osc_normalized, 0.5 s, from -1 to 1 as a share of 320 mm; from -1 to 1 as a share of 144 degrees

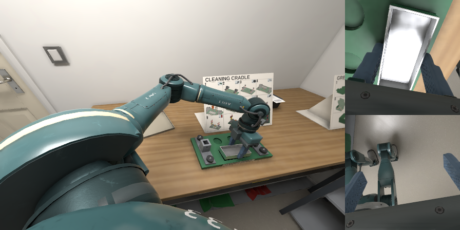R 329 -319 322, 0 0 -100, 0 -100 0, 110. L 499 122 40, -8 -3 -100, -51 -86 7, 53. Base. Head 49 37. Camera 85 66 466, 52 61 -60, 76 -65 0

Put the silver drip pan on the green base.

[0.000, 0.000, 0.000, 0.000, 0.000, 0.000, -1.00, -0.014, -0.005, -0.024, 0.012, -0.019, -0.001, 0.17, 0.000, 0.000, 0.000, 0.000, 0.000]
